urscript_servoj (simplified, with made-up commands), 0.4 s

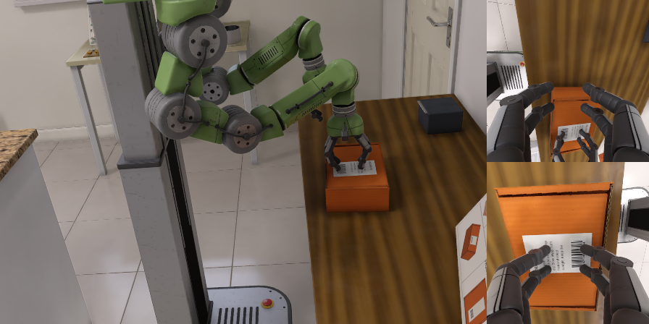R joints -30 -27 73 60 131 132 -14, 420 -12 93, 5 0 -100, -100 8 -5, 44, tips 18 -34 146, 18 27 146, -18 27 147, -18 -36 147. L joints -2 -45 65 104 127 141 -52, 388 183 159, 24 -3 -97, 97 0 24, 44, tips 18 30 147, 18 -30 146, -18 -30 146, -18 29 146. Torso joints 745. Base. Camera 277 -1321 849, -9 87 -49, 99 5 -11
right: servoj([-0.5160, -0.4650, 1.2776, 1.0526, 2.2786, 2.2984, -0.2492])
right: rq_move(165)
right: set_thumb([0.018, -0.034, 0.146])
right: set_index([0.018, 0.027, 0.146])
right: set_middle([-0.018, 0.027, 0.147])
right: set_ring([-0.018, -0.036, 0.147])
left: servoj([-0.0286, -0.7910, 1.1305, 1.8138, 2.2135, 2.4583, -0.9125])
left: rq_move(167)
left: set_thumb([0.018, 0.030, 0.147])
left: set_index([0.018, -0.030, 0.146])
left: set_middle([-0.018, -0.030, 0.146])
left: set_ring([-0.018, 0.029, 0.146])
set_torso([0.745])
set_base([0.000, 0.000, 0.0000])

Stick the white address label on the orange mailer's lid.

right: servoj([-0.5170, -0.4449, 1.2297, 1.0512, 2.3031, 2.2556, -0.2212])
right: rq_move(203)
right: set_thumb([0.018, -0.020, 0.143])
right: set_index([0.018, 0.011, 0.141])
right: set_middle([-0.018, 0.011, 0.141])
right: set_ring([-0.018, -0.014, 0.142])
left: servoj([-0.0344, -0.7830, 1.1352, 1.8004, 2.1992, 2.4612, -0.9076])
left: rq_move(166)
left: set_ring([-0.018, 0.030, 0.146])
set_base([0.000, 0.000, 0.0001])
